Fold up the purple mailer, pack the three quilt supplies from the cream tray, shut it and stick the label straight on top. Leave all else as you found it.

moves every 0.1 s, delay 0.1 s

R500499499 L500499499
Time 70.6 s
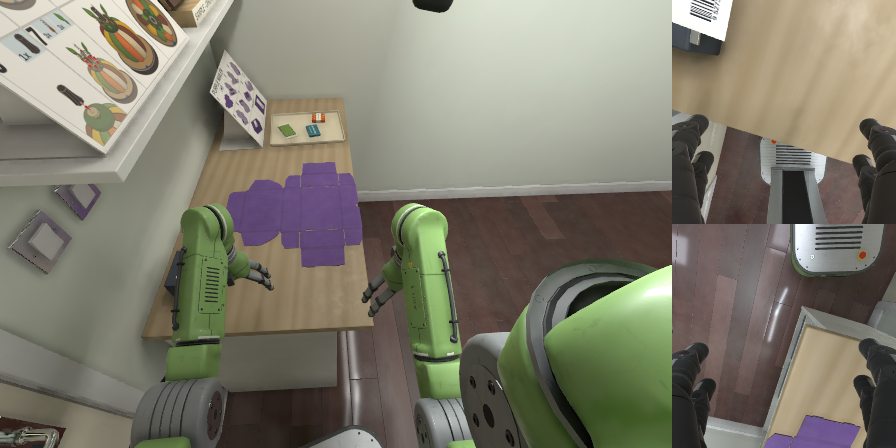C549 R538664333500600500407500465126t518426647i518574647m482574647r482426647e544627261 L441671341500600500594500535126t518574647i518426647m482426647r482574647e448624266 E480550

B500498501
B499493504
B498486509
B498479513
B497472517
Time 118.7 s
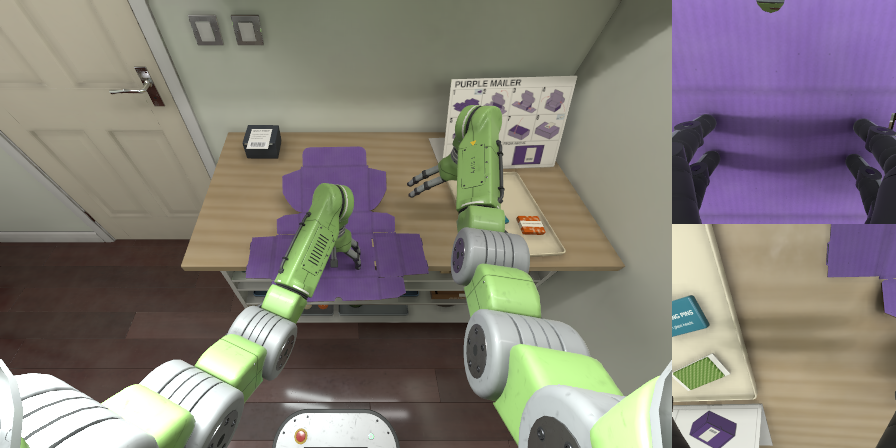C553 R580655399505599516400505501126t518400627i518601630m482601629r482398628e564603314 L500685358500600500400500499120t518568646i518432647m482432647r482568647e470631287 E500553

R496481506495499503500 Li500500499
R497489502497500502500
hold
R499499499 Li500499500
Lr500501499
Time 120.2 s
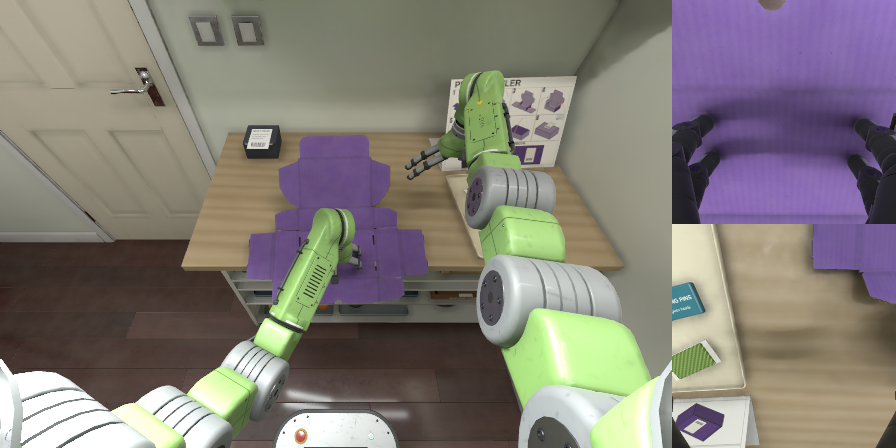C553 R577646405499600507400499497126t518400627i518601630m482601629r482398628e565583325 L500685357500596528400500499122t519569647i518431646m482432646r482569647e467638274 E500553

L499507496519501500500i500502501
R497499500 L499507497518501501500t500497500i500503501
R484499499 L498507498515500501500
R469500499 L499507499510500500500
R462501499 L499507500505500501500
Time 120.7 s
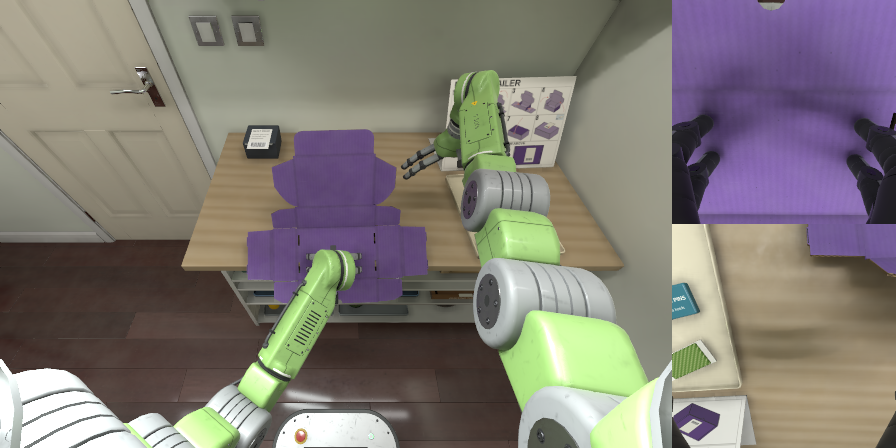C553 R573646405499600507400499497126t518400627i518601630m482601629r482398628e563584325 L500684356500583556400501499122t519569646i518430646m482432646r482568646e460644258 E500553

R462500499 L499506501502500501500t500496501i500504501
R463501498
R464501498
R471500499 Lt499496502r500499501
R479500499 Li500505502r500498501
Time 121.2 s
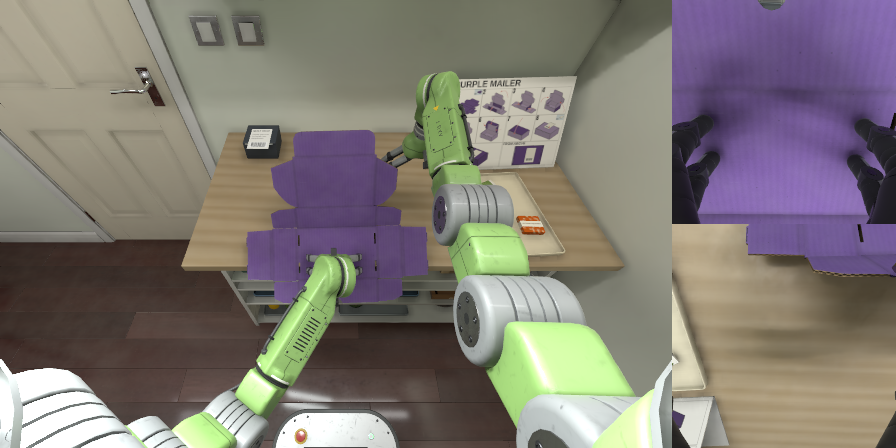C553 R553646404499600507400500497126t518400627i518601630m482601629r482398628e553590323 L501684356500581559400501499122t519569646i518431646m482432646r482569646e459645255 E500553

R489502497 L499506502496500501500t499495502
R496504494 L499506503491501501500
R500506493 L499506504490501500500i500506502
R501506494 L499506504490500500500t500495501m500501501
R501507496 L499506504489500500500
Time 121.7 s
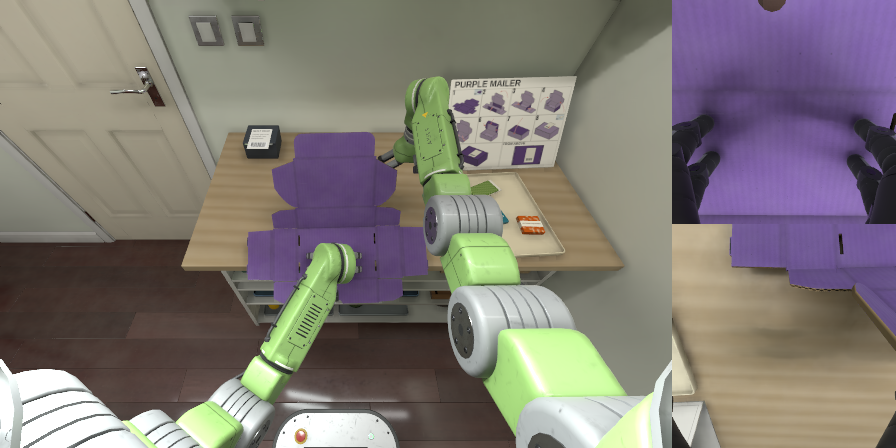C553 R549648402499600507400499497126t518400627i518601630m482601629r482398628e550594321 L500684356500587549400500499122t518569647i518431646m482432646r482569647e461644260 E500553

R500509498 L499506504489500500500
R500510498 L498507503490500501500t500494502i500506502
R500511498i500502499 L498507503490500501500
R500511498i500502498 L499507503490500500500t500494502i500507502r500498500
R499511498 L499507502489500500500
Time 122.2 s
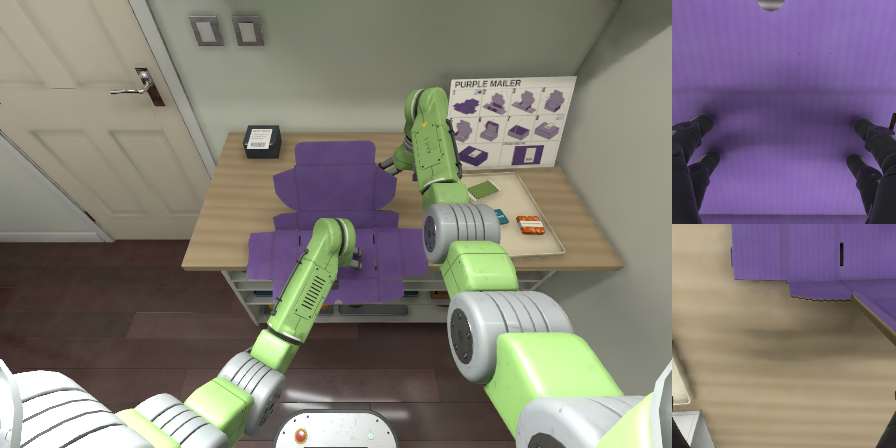C553 R549653401499600507400499497126t518400627i518602629m482601629r482398628e551597320 L500684357500595531400500499122t518569647i518431646m482432647r482568647e466640270 E500553

R499511498i500501499 L499507502489500500500i500507502
R500511498 L499507502490500500500
R500511497 L498508501490500500500m500501500
R500512497 L498508501489500500500
R500512497 L498508501489500500500t500493502i500507502
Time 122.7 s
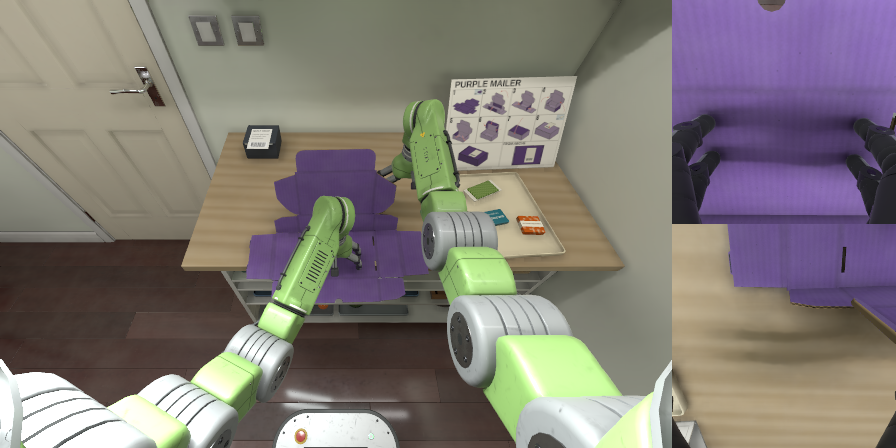C553 R549659399499600507400499497126t518400627i518603628m482601629r482398628e551600318 L500685358500599511400500499121t518569647i518432647m482432647r482568646e469635280 E500553

R500510497 L498508501491500500500t500493501
R499506497 L498507506496499500500r500498501
L498505510502498500500
L499504511508498500500
L499504510512498501500r500499501
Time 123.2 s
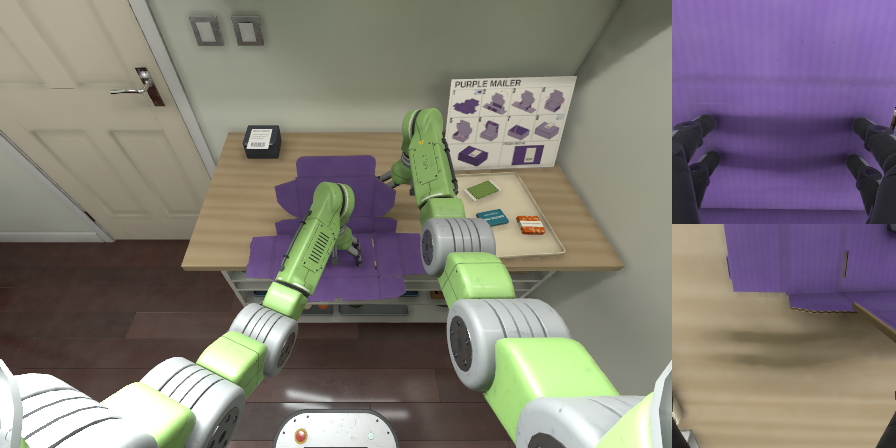C553 R549663398499600507400499497126t518400627i518603628m482601629r482398628e550603317 L500685361500600504400500498118t519566647i518432647m482432647r482567647e471630288 E500553

L498504505518499501500m500499500r500501500
L498504500524500501500
L498506497526500501500t498497501i500506501r500501499
L498507496526500501500
L498509496526500501500
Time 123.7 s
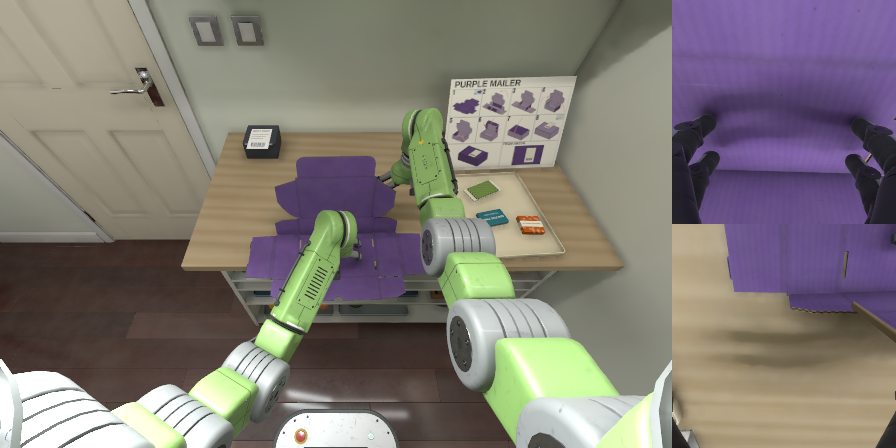C553 R549663398499600507400499497126t518400627i518603628m482601629r482398628e550603317 L501683364498592540400500496117t518566647i518433647m482431647r482567647e467638274 E500553

L498510496525500501500t500498502r500501500
Ri500499500 L498510495520501501500
Ri500499500 L498511497515501501500i500505502
Ri500501499 L497511498508501501500t502498501
hold
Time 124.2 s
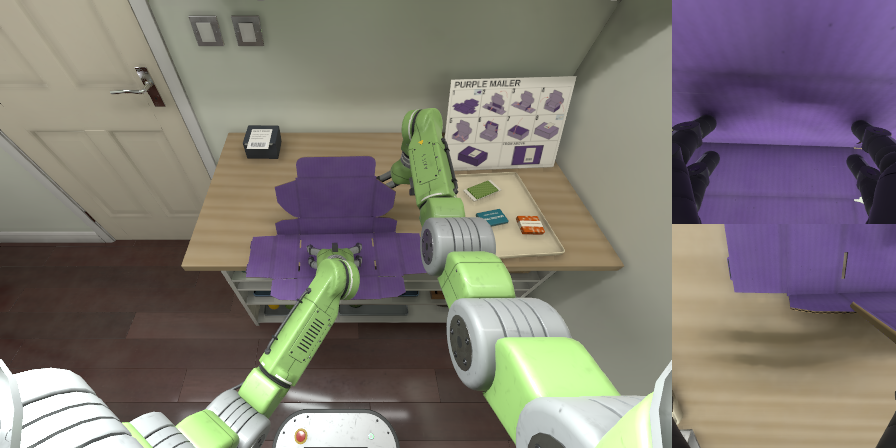C553 R549663399499600507400499497126t518400627i518599630m482601629r482398628e550603318 L501682363498571570400501496118t516567647i518433646m482431647r482568646e460645256 E500553

Ri500504497
Lt503498500
hold
L497511500t503498500i500504502
R499500501
Lt503499500
R499501501
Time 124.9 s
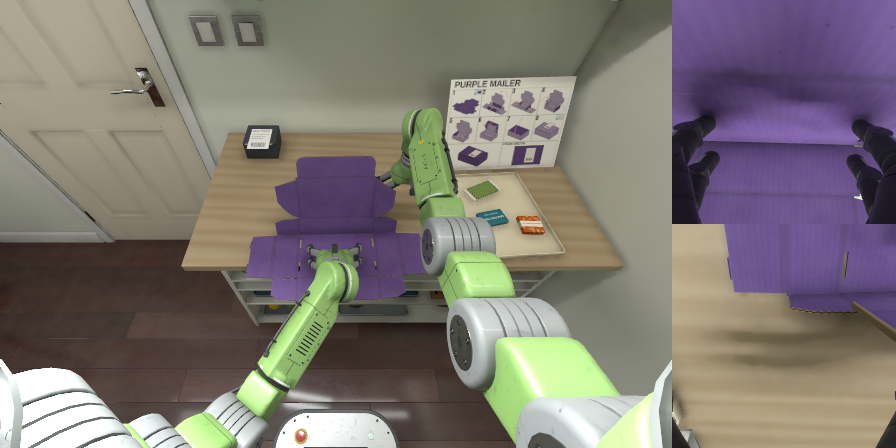C553 R549663399499600507400499497126t518400627i518603628m482601629r482398628e550603318 L501682363498570571400500497119t518567647i518432647m482431647r482568647e459645255 E500553

hold
R500500500
hold
R501501494499500499500 Lt503499501
R502502484496500499500 L497512499
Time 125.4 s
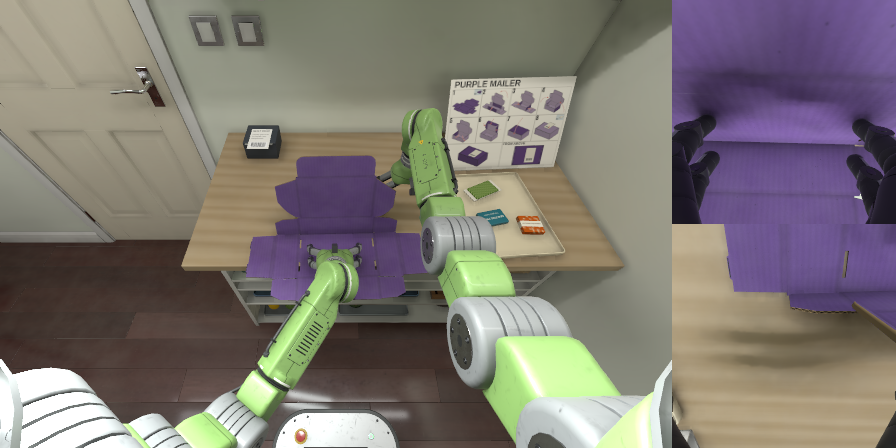C553 R549663399499600507400500497126t518400627i518603628m482601629r482398628e551602318 L501682363498570571400500497119t518567646i518432647m482431647r482568647e459645255 E500553

R502504476495500500500 L496512499
R502506474496500500500 L496512499499500500500t503500500i500504501
R501510475497500500500 Li500504501
R500514477e500515482 Le499502499
R500519481
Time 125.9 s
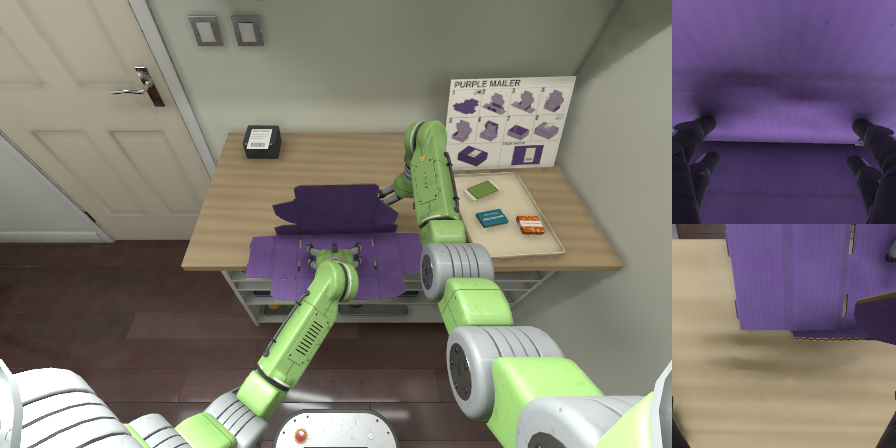C553 R550666386499600501400499498126t518400627i518603628m482601629r482398628e551611310 L500682363498570571400500497119t519567647i518432647m482431647r482568647e459645255 E500553

R500523485i500499501
R499525490
R499527494 Lt502501500
R499525495i500498502
R499519495i500497502
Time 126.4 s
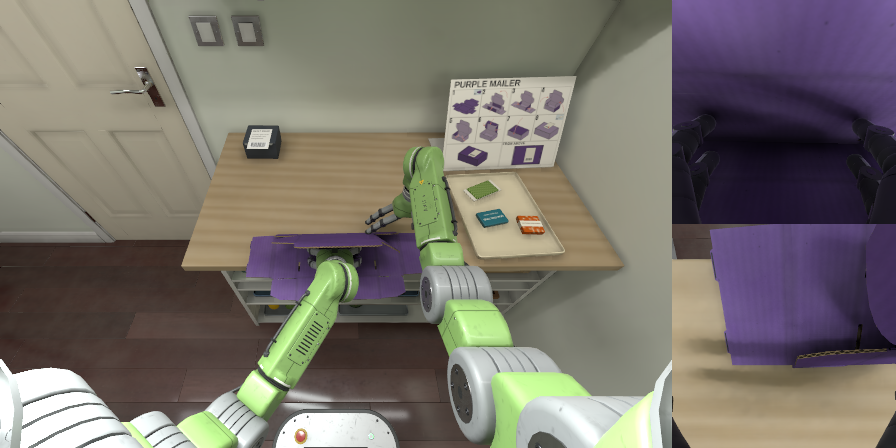C553 R550679380499600500400499498126t518400627i518604627m482601629r482398628e551618303 L500682363498570571400500497119t519567647i518432647m482431647r482568647e459645255 E500553

R499512496i500496503 Li500503501
hold
Ri500495504
Ri500494504 Lt503502500
Ri500494505
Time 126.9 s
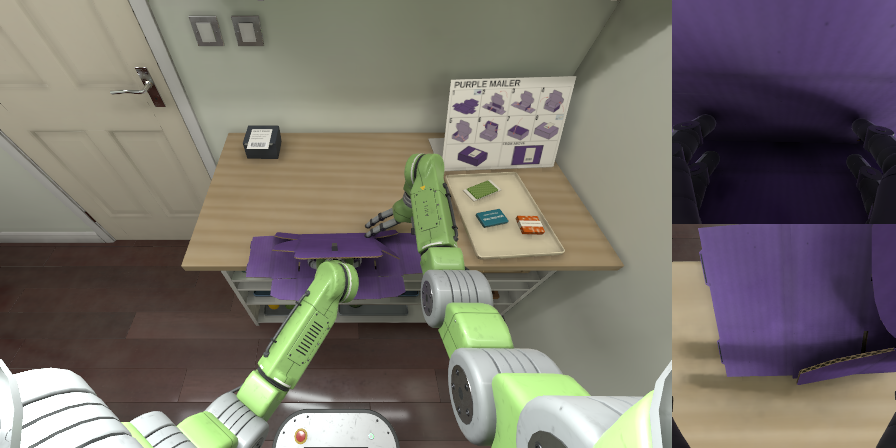C553 R550681379496600500400496498126t518400627i518605627m482601629r482398628e552620302 L500682363498570571400500497119t518567647i518432647m482431647r482568647e459645255 E500553

Ri500494505
Ri500494505
Ri500493505
hold
Ri500492506 Lt503503500
hold
Ri500492505
Ri500492506
Ri500492506 Lt503503499
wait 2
R501499500i500491506 Lt503504498
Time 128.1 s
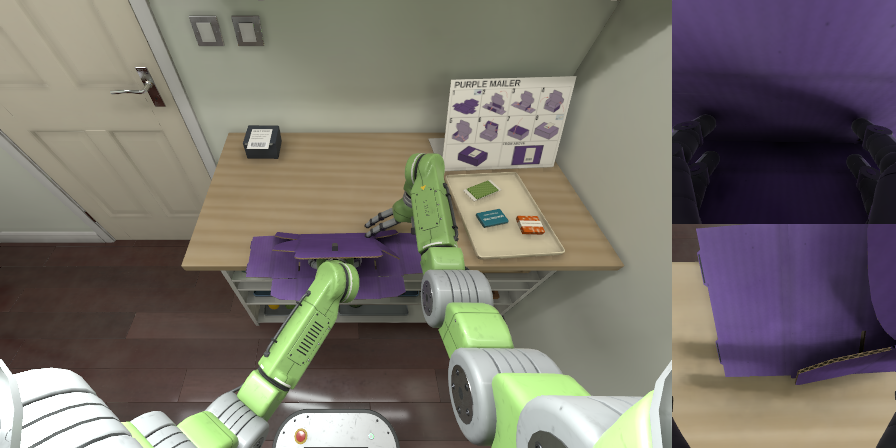C553 R550681379496600500400496498126t518400627i518603628m482601629r482398628e552620303 L501682363498570571400500497119t518567647i518432647m482431647r482568647e459645255 E500553

R501485504 Li500502501
R502474507
R505469509i500497502 Lt502504499
R511472511i500500501
R518478514i500502499
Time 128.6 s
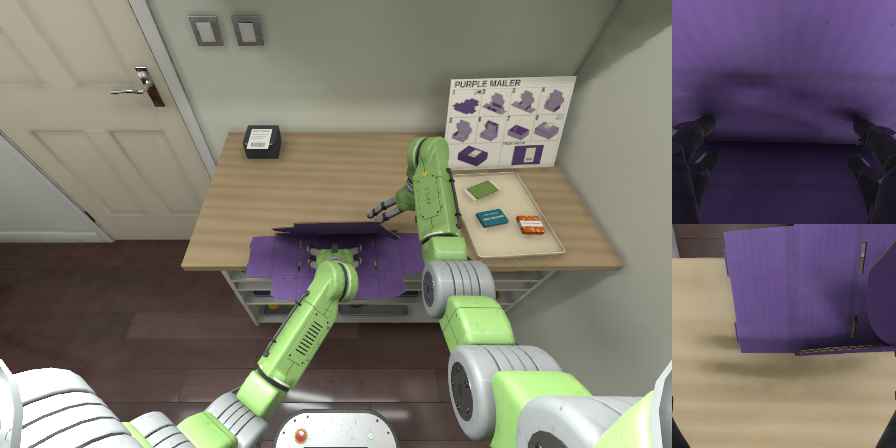C553 R552670382499600501400499498126t518400627i518596633m482601629r482398628e552616305 L501682363498570571400500498119t519568646i518432647m482431647r482568647e459645255 E500553

R523483517i500503498
R526488519i500504497
R531495519501500500500i500505497
R538501517504500500500i500504497
R535503504508500500500
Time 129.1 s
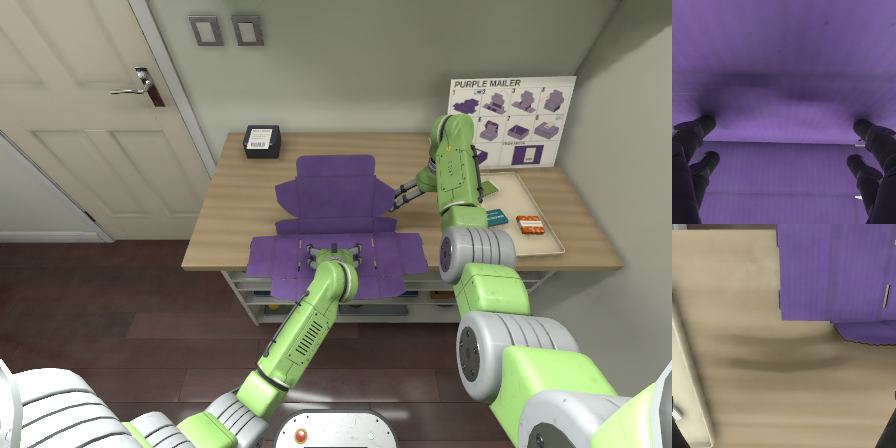C553 R567664391499600501400499497126t518400627i518602629m482601629r482398628e558605314 L501682363498570571400500498120t518568646i518432647m482431647r482568647e459645255 E500553

R524503484511500499500
R511503464511500499500t500506505i500494504m500494504r500506504 L496506500495499500500t501495500i500506500m500505500r500494500
R501502451511500500500i500494504 L495495502488499500500t500488501i500511500m500511500r500489500
R494501446509500500500i500494503m500494503r500506503 L495487503483500500500t500487501i500512500m500511500r500488500
R490501445506500500500t500500501i500499500m500499500r500501500 L496484505481500500500t500491500i500512500m500511500r500488500
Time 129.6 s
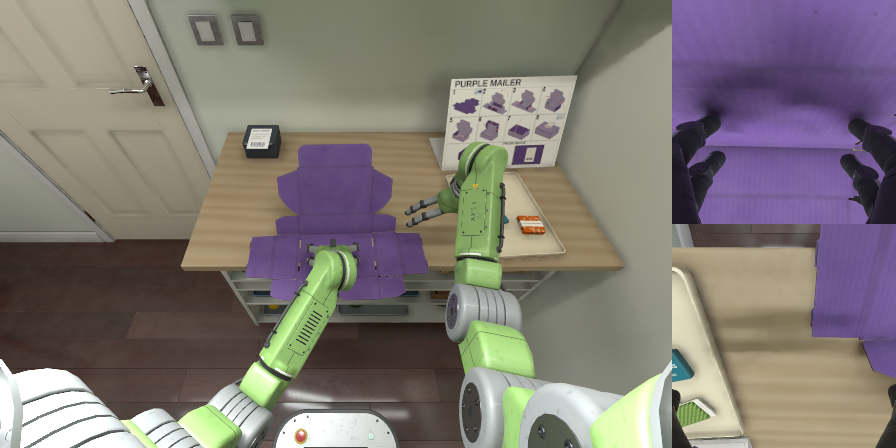C553 R576665377499598520400500497126t518405632i518597632m482596633r482403632e561622294 L499681363498578562400500497105t519561647i518440647m482439647r482560647e460644257 E500553

R488502445504500500500t500506504i500491506m500491506r500509506 L495490505481500500500t500495500i500512500m500511500r500488500
R487503445504500501500t500501502i500499501m500499501r500501501 L494496506481500499500t500496500i500512500m500511500r500488500
R485506448505500501500t500505504i500495503m500495503r500505503 L494500507480500499500t500495500i500505500m500510500r500495500
R482513451506500500500t500503503i500497502 L494501507480500500500t500493500i500505500m500505500r500496500
R479521456508500500500 L493502507481500500500t500491500m500503500
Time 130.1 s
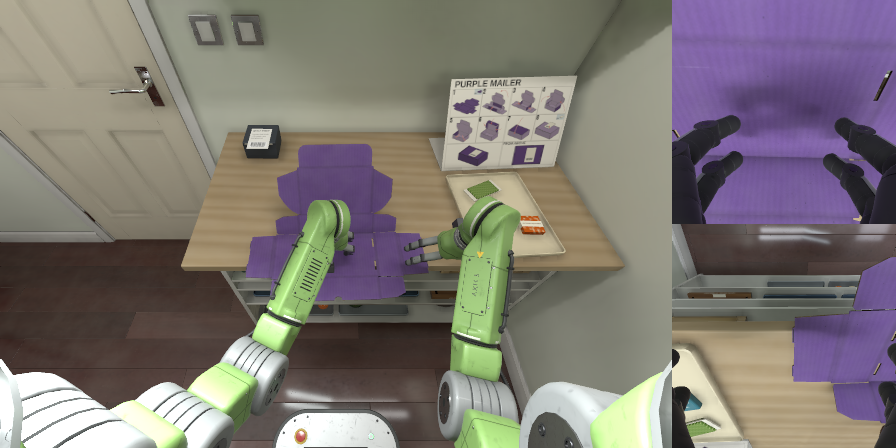C553 R570667349499595531400500497126t518409636i518591636m482590636r482409636e555635263 L497678366499595531400500497080t519551647i518454647m482455647r482545647e467638276 E500553

R476528460511500500500t500504502i500493504m500493504r500507504 L493503507481500499500t500489500i500522498m500520498r500478498
R477528466511500501500t500501500i500499500m500500501r500501501 L494502506483500499500t500502500i500501500m500501500r500499500
R481523474510500501500m500501500 L495501504487500500500t500500499
R488514483507500501500r500498499 L497501502492500500500t500501500
R495506492 L499500500t500498500r500504500
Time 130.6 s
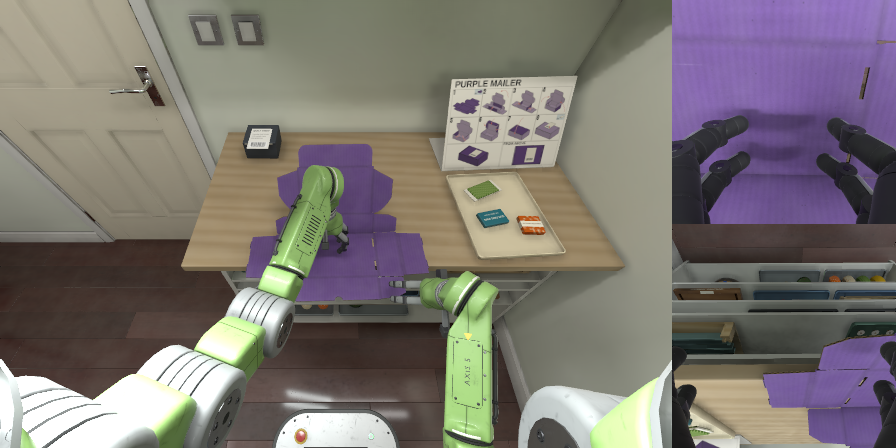C553 R559680332499588547400500497126t518412637i518588638m482588638r482412638e549640229 L494680368500600501400500498069t519544646i518459647m482459647r482541647e470626294 E500553

hold
hold
hold
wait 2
R500499498
hold
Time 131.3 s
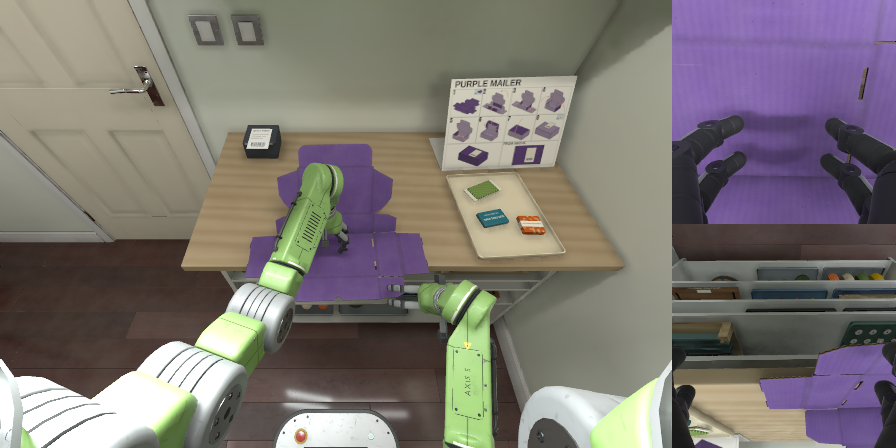C553 R559681331498587549400500497126t518412637i518588637m482588638r482412637e548640225 L494680368500600500400500498070t519543647i518457647m482457647r482543647e470625295 E500553

hold
hold
R489506494503500500500t500504503i500497503m500495503r500505504 L499504499
R479513489506500500500 L499509499
R476516487508500500500t500504503i500496503 L499511498
R476516487508499500500i500494503m500494503r500506503 L500510498501499500500
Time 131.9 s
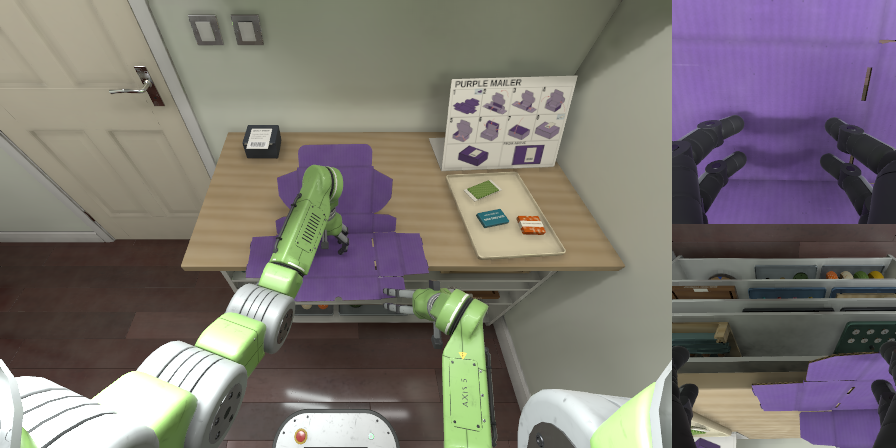C553 R554684329498585552400500497126t518415639i518587639m482585640r482414640e549639219 L494682368500600499400500498070t519543647i518457647m482457647r482543647e470626295 E500553

R475516487508499501500t500509504i500485506m500484507r500516506 L500510498
R475516488508500501500t500501500i500498501m500499501r500503501 L499510499
R476517488508500501500i500504499m500505498r500495498 L499511499
R478516491508499500500t500496498
R486511502
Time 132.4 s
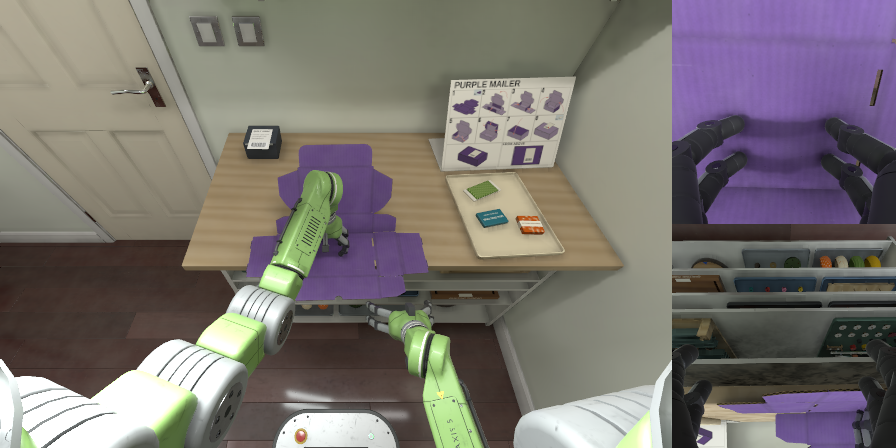C552 R542692324498577564400500497126t518419641i518580643m482580643r482422643e559636210 L495685369500600501400500497069t519543647i518458646m482458646r482544646e470626297 E500553

R494505513t500499500
R498502518500500501500 Lr500499501
R499500517 Li500498501m500498500
R499492512 Lr500498501
R499483507499500500500 Lt500499500i500498502m500497501
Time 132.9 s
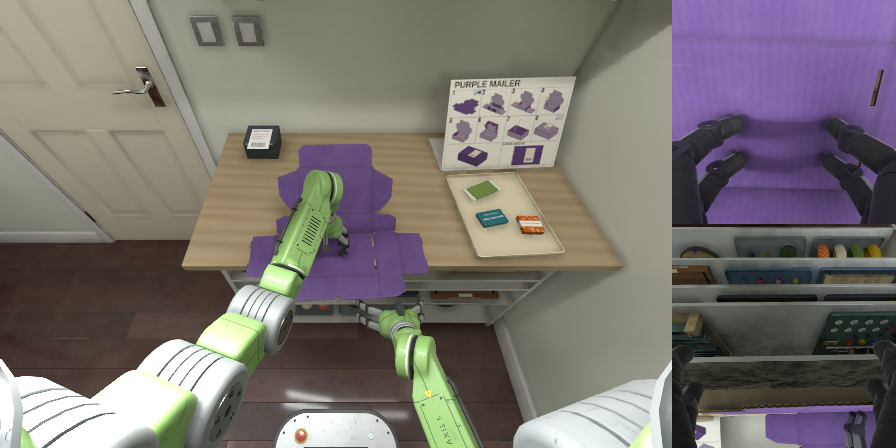C552 R538695329497574567400500497126t518416641i518584641m482583641r482417642e560639213 L495685369500600501400500497069t519543647i518458646m482458646r482544646e470626296 E500553

R500478507497500500500
R500478508494501500500
R499477511491501500500 Lr500498501
R499478513490501500500 Li500497501
R499480515489501500500 Lm500497500
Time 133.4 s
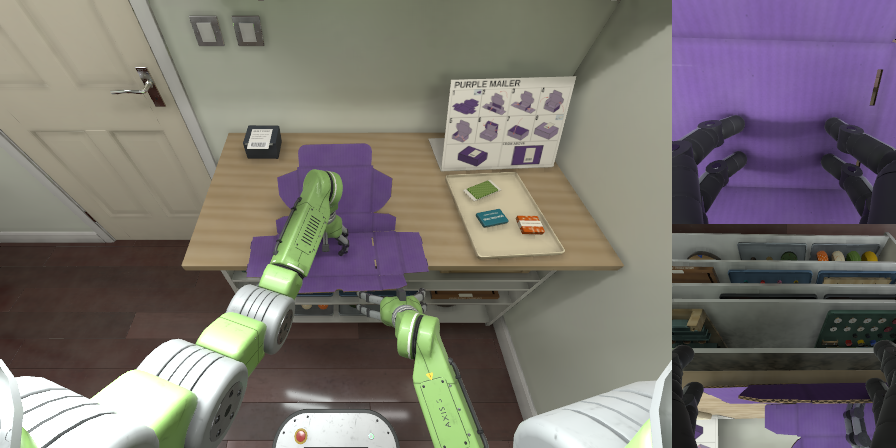C552 R538686331498579561400501496126t518417641i518584641m482583642r482417642e558640219 L495685369501600501400501496069t519543647i518458647m482457647r482543646e470626296 E500553

R499482517488501500500
R499484520487501501500
R499486522487501501500m500502499
R499489524487501500500
R498493524486502500500 Lm500499500r500498502
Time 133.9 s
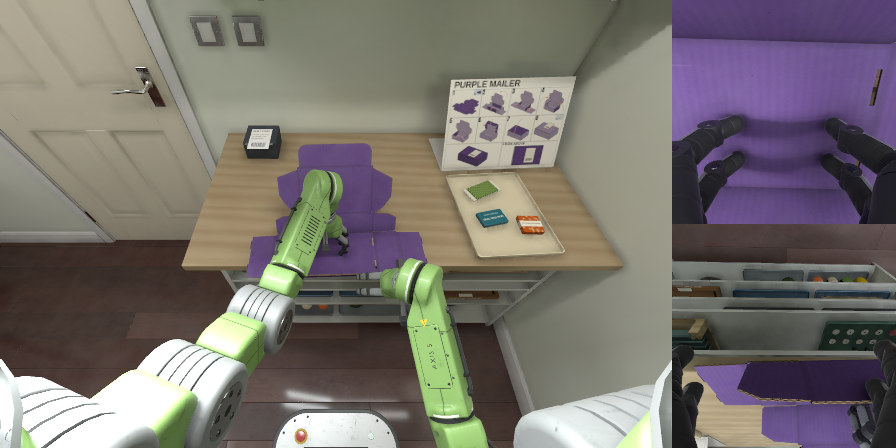C552 R538677339498591542400500495126t518417641i518584641m482583641r482417642e552641240 L494685369501600501400501496069t519543647i518457646m482456647r482543646e470626296 E500553

R499497525484502500500
R499500525484501500500
R498504524485501499500m500501499 Li500497501m500501500r500498501
R498507522487502499500
R499508516491502500500
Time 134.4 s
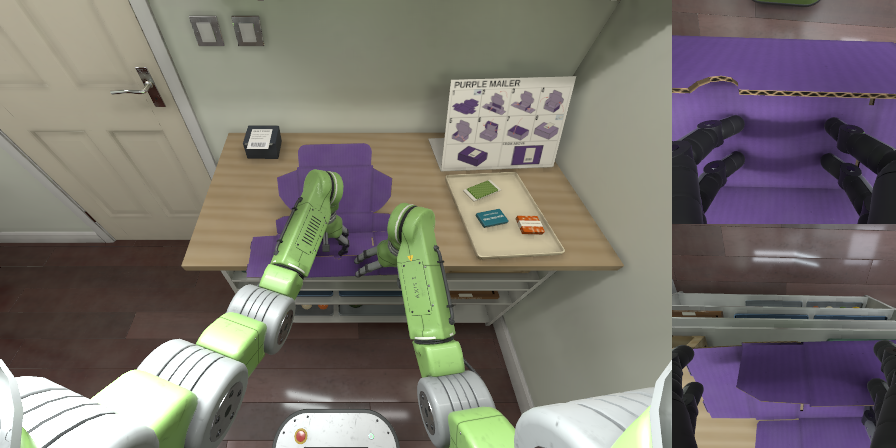C552 R537677350499599517400500495126t518417641i518584641m482584641r482417642e548636267 L494685369500600501400500496069t519543647i518457646m482456647r482543647e470626296 E500553

R500507511495501500500 Li500496502m500502500
Rm500499501
R499502503m500498501
Rm500497502
Rm500496502
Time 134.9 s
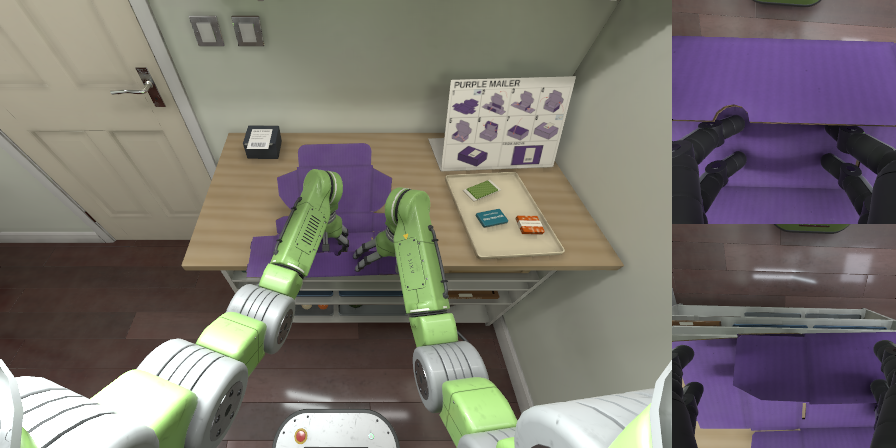C552 R537679354498600508400498494126t518417641i518584641m482586639r482417642e547633276 L494685370501600501400501496069t519543647i518458647m482457647r482543647e470626297 E500553

hold
Rm500496502 Li500495501r500498500
Rm500496503
hold
Rm500495503
R500503503499503498500
hold
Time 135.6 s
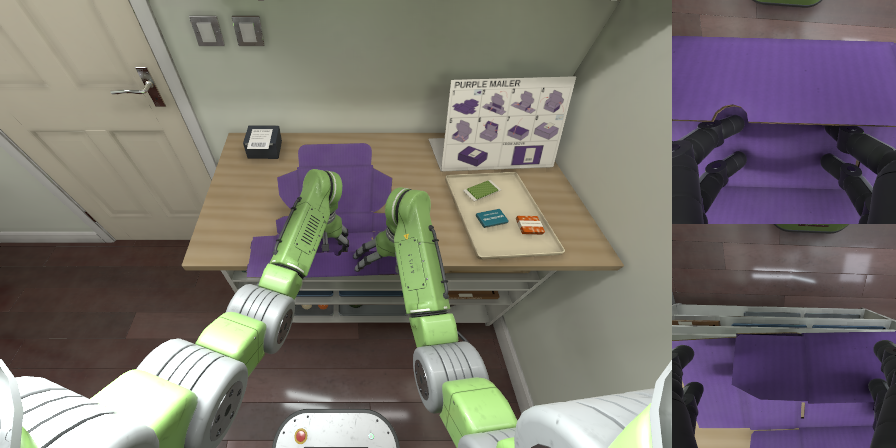C552 R537679354498600508400498494126t518417641i518584641m482585641r482417642e548634275 L494685370501600501400501496069t519543647i518457647m482457647r482543646e470626297 E500553

R500502501500503498500m500495503 Li500495500
R500497492505503498500m500494503
R500491483511502499500 L499511497r500498501
R501490476515502499500
R503490473517501499500t500498499i500502498m500498500r500498498
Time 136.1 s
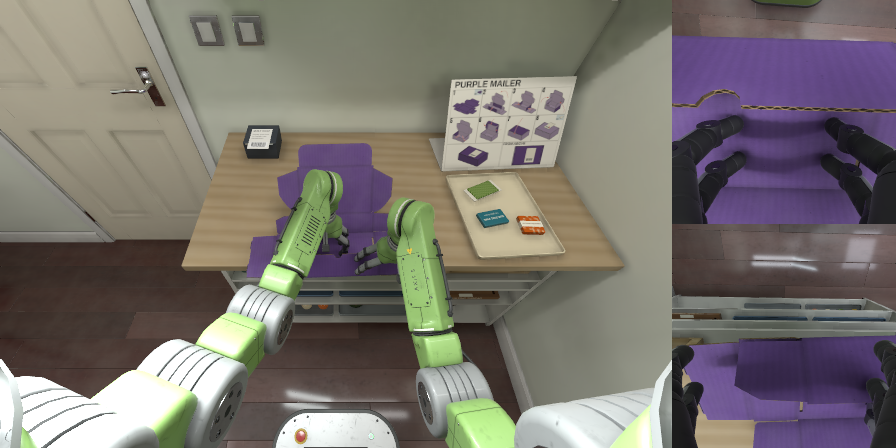C553 R537676349498598519400499495126t518417641i518584641m482582642r482417642e548636267 L495685369500600501400501496070t519543647i518457646m482457646r482543646e470626296 E500553

R509482476512499500500t500492495i500507494m500506495r500492494 Lt500501500
R515475483505495500500t500487490i500513491m500516490r500486491
R518480496500488499500t500485488i500517489m500522486r500483489 Li500496501
R518488508497480498500t500490491m500516490
R518494516495476497500m500507495
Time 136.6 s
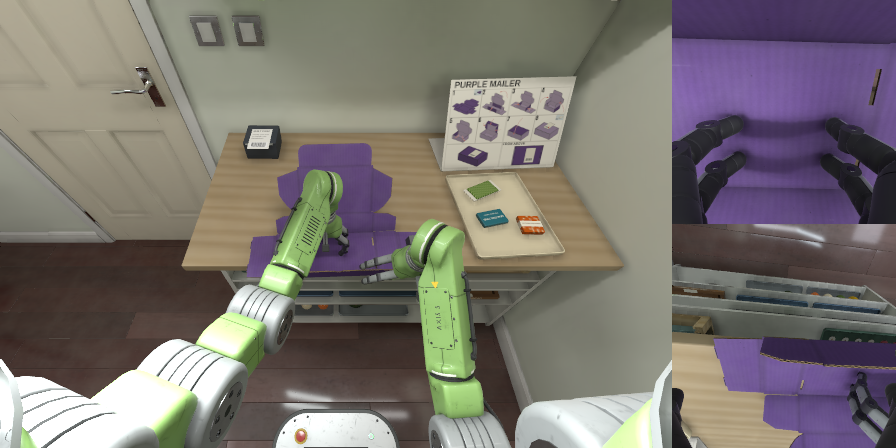C552 R544666342495595532402500482126t518402630i518599631m482599631r482401631e551638251 L494685369500600501400500496070t519543647i518457646m482457647r482543646e470626296 E500553

R519497519495474497500 Lr500499501
R519497520495473498500
R518497520495473498500
R515498519496473498500 Li500496502
R512500518498473499500 Lr500499502
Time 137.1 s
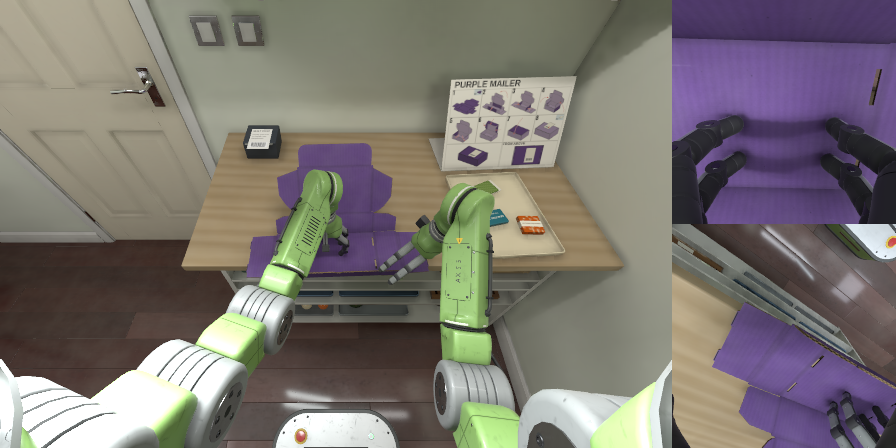C553 R553665352485597518423500437126t518399627i518602629m482602629r482398629e554632267 L494685369500600501400500496070t519543647i518457646m482457647r482543646e470626296 E500553

R508503517500473501500 Lm500499500
R503505517501473503500 Lm500499500
R500506516502473504500 Lr500499501
R499506516503473505500
R499507516503473505500
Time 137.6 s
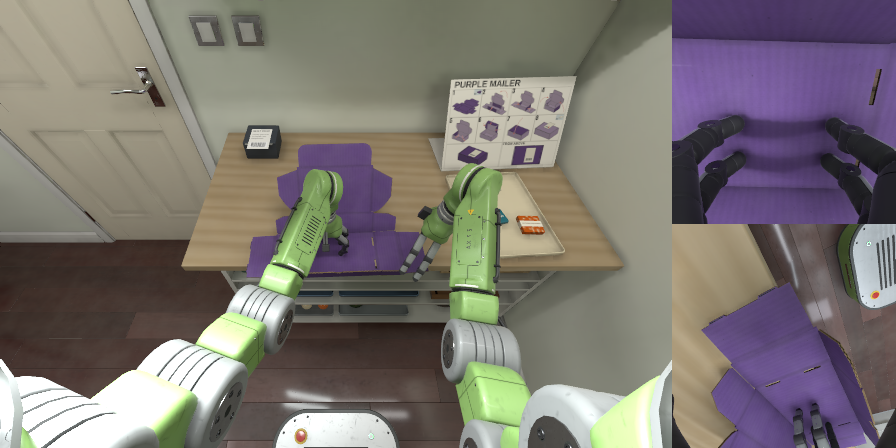C553 R556667360474596507465498406126t518399627i518602629m482602629r482398629e558625281 L494685369500600501400500496070t519543647i518457647m482457647r482543647e470626296 E500553

R499507516502474505500 Li500495501
R500505513502479504500
R500503509502486503500
R499502504501493501500
R499500502501498500500
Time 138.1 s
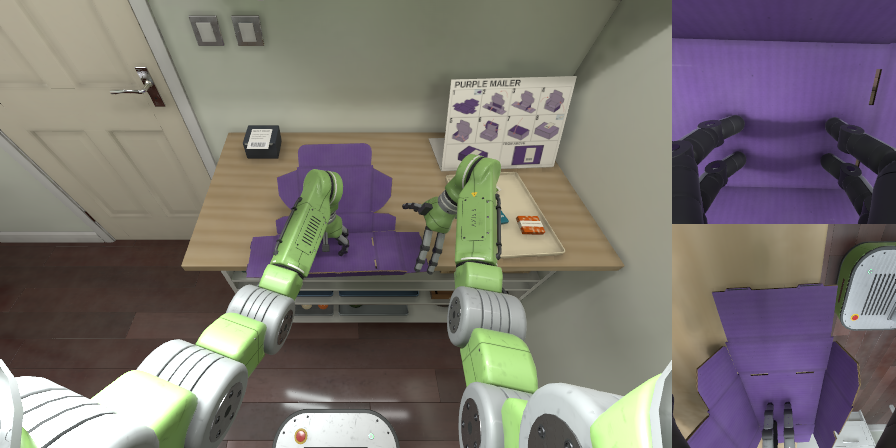C553 R555670367465594498503499400126t518399627i518602629m482602629r482398629e561619293 L494685369500600501400500496070t519543647i518457647m482457647r482543647e470626296 E500553

hold
Lr500499500
hold
hold
R500501501 Li500494501
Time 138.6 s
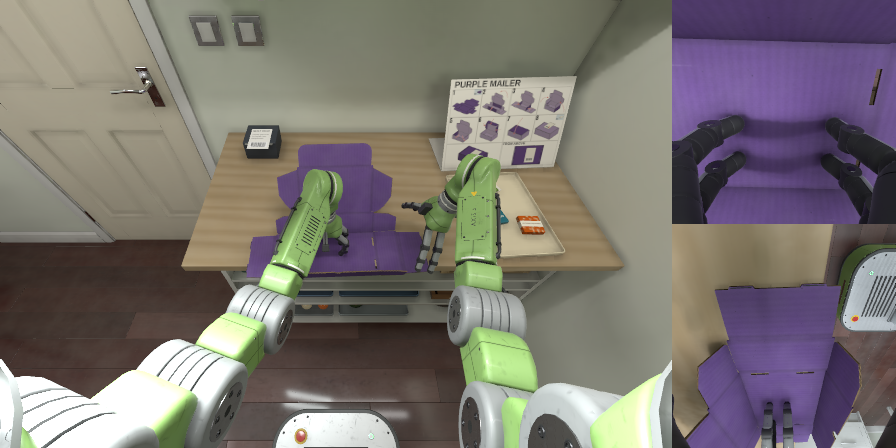C553 R555670367466594499503500400126t518399627i518602629m482602629r482398629e561619293 L494685369501600501400501496070t519543647i518457647m482457647r482543646e470626296 E500553

hold
hold
Lr500499501
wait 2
R499513502
R498526504500499500500
R495528504
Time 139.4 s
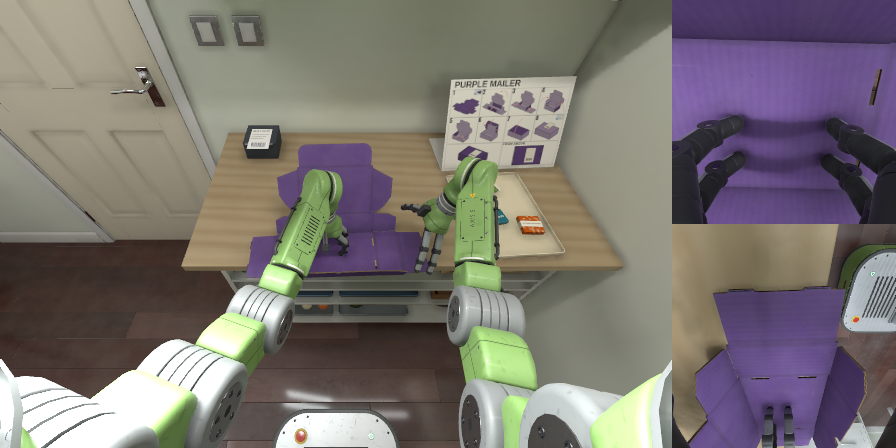C553 R555674368466594498504500400126t518399627i518602629m482602629r482398629e561620293 L494685369501600501400501496070t519543647i518457646m482457647r482543646e470626296 E500553

R491523503 Lr500499502
R483515502
R477508500t500503502i500497502m500497502r500503502
R484503499t500508507i500490506m500498502r500501500
R493499499501500500500t500512510i500487508m500499500r500501501
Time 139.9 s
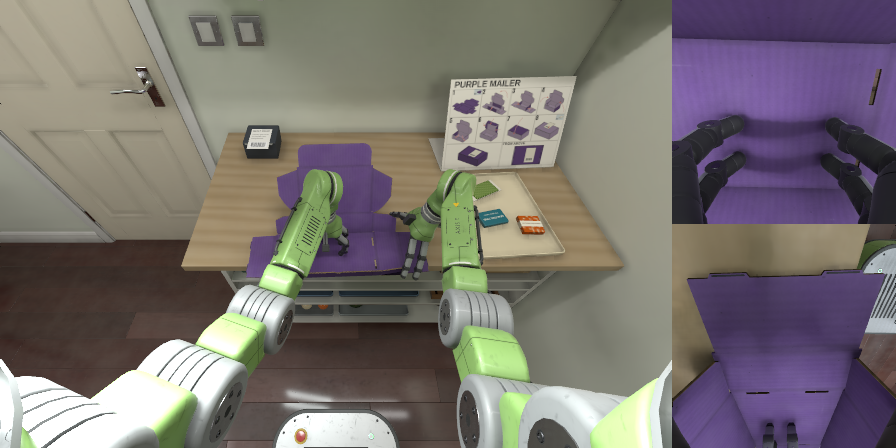C553 R547682369466594499504500400126t518401628i518600630m482602629r482398629e558623294 L494685369500600501400500496070t519543647i518457647m482457647r482543647e469626296 E500553

R498498499t500512510i500488508m500501500 Lr500499501
R499498499501500500500t500512509i500489507
R499498500502500500500t500511507i500488508
R500497500502500500500t500503501i500492504m500491507r500508506
R500497500t500499498m500491507
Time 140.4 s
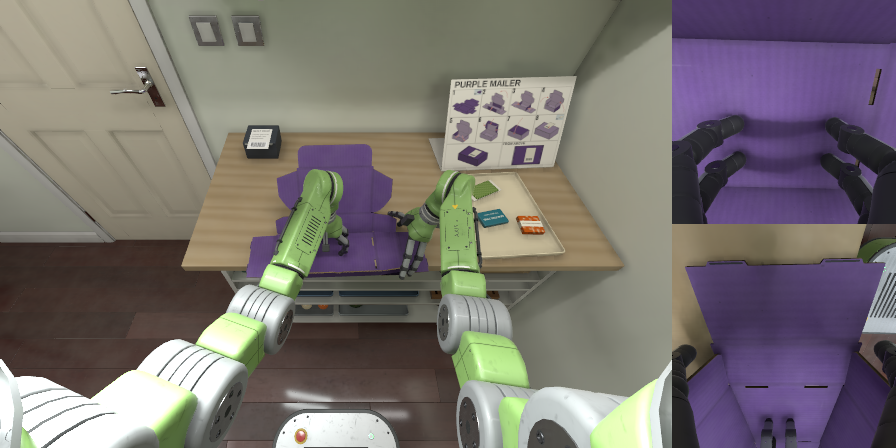C553 R547681368465594501505503400126t518419643i518582642m482604628r482397628e558624292 L494685369500600501400500496070t519543647i518457647m482457647r482543647e470626296 E500553

R500498499501500500500t500501500i500495502m500489507r500511507 Li500494501
R500498499502500500500t500502501m500492505
R499498500
R498499500502500500500t500504502i500495502m500493503r500507503 Lr500499500
R497499500502500500500r500506503
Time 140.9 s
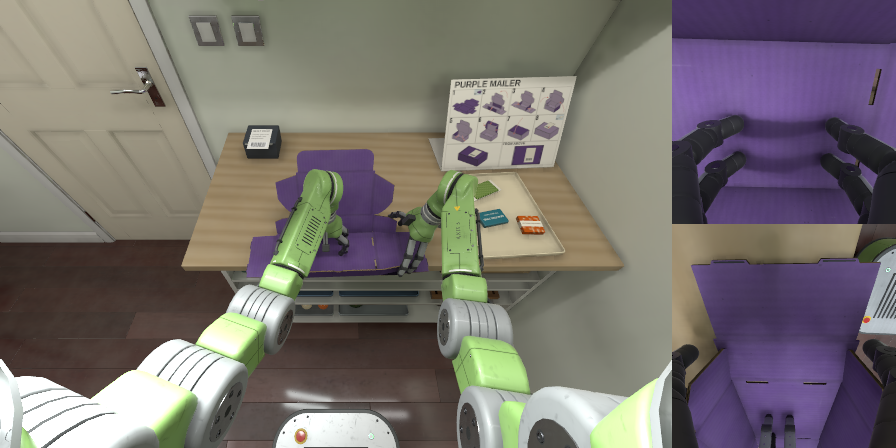C553 R547680368465594503505505400126t518420642i518576645m482593635r482408635e558625290 L494685369500600501400500496070t519543647i518457646m482457647r482543647e470626296 E500553

R497499500502500500500t500504502i500496502m500493503r500506503
R496500500502500500500t500503502i500496502m500494503r500506503
R496500500502500500500t500503502m500495503 Lr500499501
R496500500503500500500t500503502i500496502m500494503r500505503 Li500493501
R497500500503500500500t500504502i500495502m500493504r500506504
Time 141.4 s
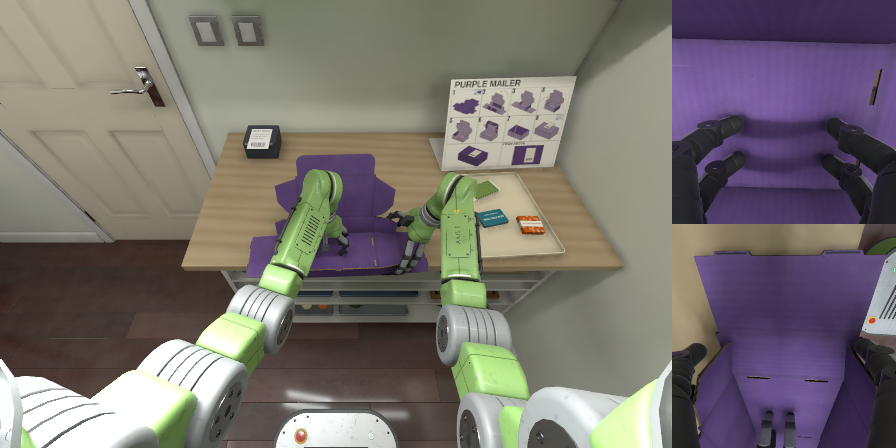C553 R546679368465593507505509401126t518426645i518570647m482586638r482415638e557626288 L494685369501600501400501496070t519543647i518457646m482457647r482543646e469626296 E500553

R496500500502500500500t500505502i500493502m500492504r500508504 Lm500501500
R495500500502500499500t500506502i500492502m500491504r500509504
R494501499502501498500t500506502i500491502m500490504r500510504
R493501499t500506502i500491503m500490505r500511505
R493500500502500499500t500513501i500484500m500483507r500519508
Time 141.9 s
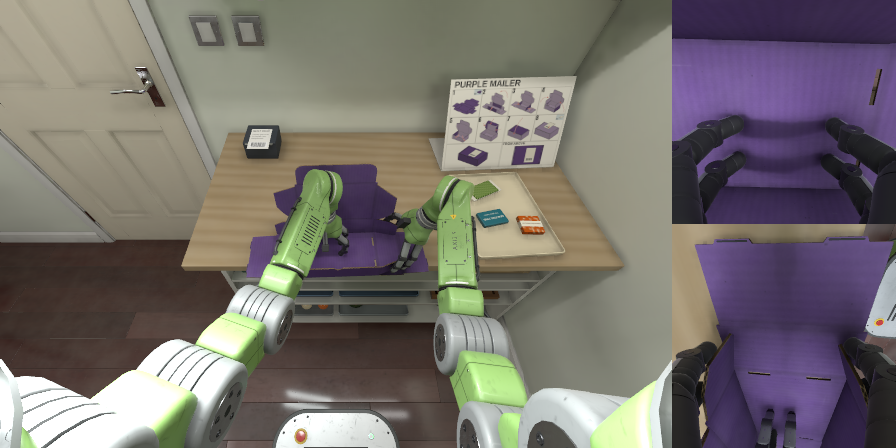C553 R543679368466593511504513401110t518434649i518560650m482575643r482423643e556628285 L494685369501600501400501496070t519543647i518457646m482457647r482543646e469626296 E500553

R493500500502500498500t500514500i500483499m500482507r500520508
R491500500t500512499i500485498m500482506r500519506
R484500500501500496500t500510499i500489498m500482505r500519505 Lr500499502
R476500499501501494500t500509499i500489498m500481504r500519504
R470500498499501493500t500511498i500487497m500480501r500522501
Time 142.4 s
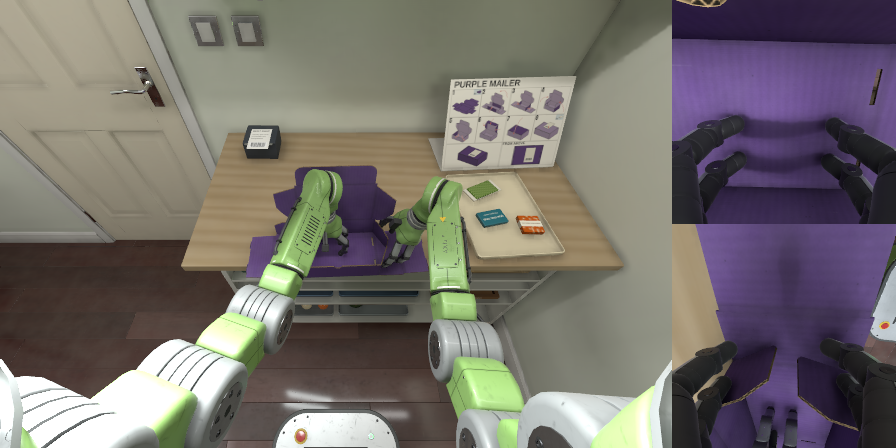C553 R538679368471595514504516401069t518453649i518538649m482556651r482443651e553629283 L494685369500600501400500496070t519543647i518458646m482457647r482544647e469626296 E500553

R468500499498500493500t500512498i500487496m500480498r500522498
R474499500497500495500t500513497i500487495m500483495r500518495
R483500500497500497500t500513497i500488496m500480492r500520492 Lr500499501
R487501501497500498500t500497500i500512502m500503496r500497496 Li500493501
R489501500497500498500t500497501i500512503m500505498r500494498
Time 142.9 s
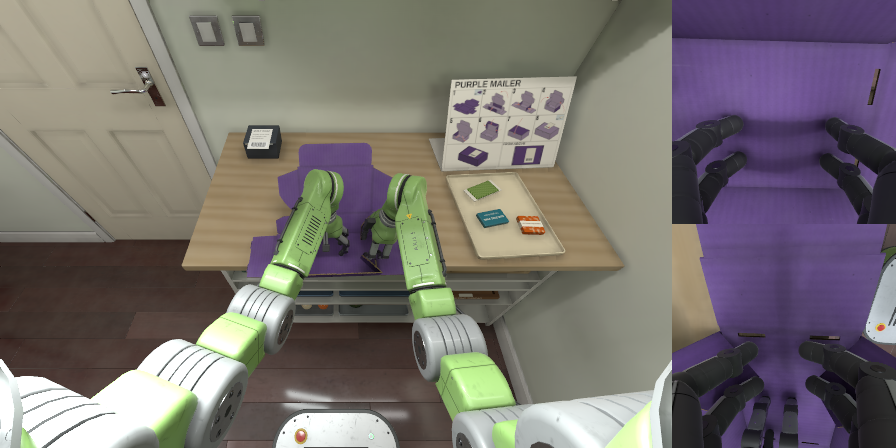C553 R526678367480597510505511401032t518472645i518520643m482525646r482476646e548628285 L495685369500600501400500496071t519543647i518456646m482457647r482542647e470626296 E500553

R494500500497500498500t500491501i500516502m500516500r500484500
Rt500489501i500514501m500518500r500481500
R501501501499500500500t500485500i500517500m500524499r500476499
R503498501499501500500t500504500i500496500m500501501r500499501 Li500494501
R504480500500506499500t500512500i500488500m500488501r500512501 Lr500501500
